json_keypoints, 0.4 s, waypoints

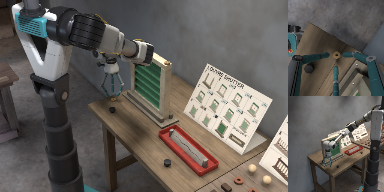R 517 72 53, 0 0 -100, 91 -41 0, 43, tips 0 -28 199, 24 14 200, -24 14 199. Base. Camera -870 -965 1206, 71 42 -56, 52 -86 0
{"arm": {"points": [517.4, 72.1, 173.3, 488.1, 84.8, 53.4, 545.9, 58.8, 53.3], "thumb": [0.0, -28.3, 199.1], "index": [24.0, 14.3, 199.5], "middle": [-24.3, 13.8, 199.4]}, "base": [0.0, 0.0, 0.000]}

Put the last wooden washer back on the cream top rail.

{"arm": {"points": [519.7, 71.5, 131.5, 490.3, 84.2, 11.6, 548.0, 58.3, 11.4], "thumb": [0.0, -27.9, 199.1], "index": [23.9, 14.3, 199.5], "middle": [-23.6, 13.8, 199.3]}, "base": [0.1, 0.1, 0.000]}
